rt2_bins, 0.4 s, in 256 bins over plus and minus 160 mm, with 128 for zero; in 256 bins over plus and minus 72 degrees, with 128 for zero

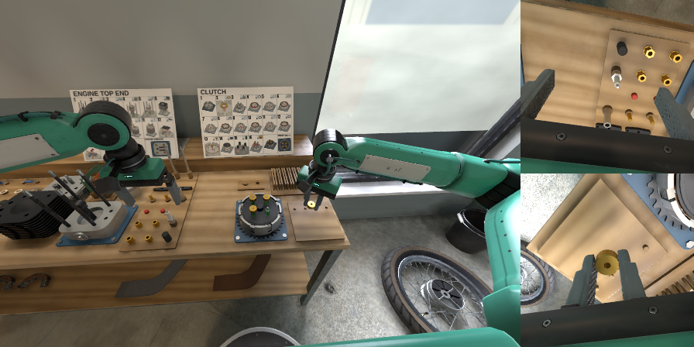R 481 -192 116, 0 0 -100, 58 82 0, 24. L 452 249 201, 1 0 -100, 2 100 0, 110. Base. Camera 139 -6 548, 76 -5 -65, -7 -100 0

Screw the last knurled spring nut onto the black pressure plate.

0 135 182 129 128 128 206 232 128 128 128 128 128 128 1 128 128 128
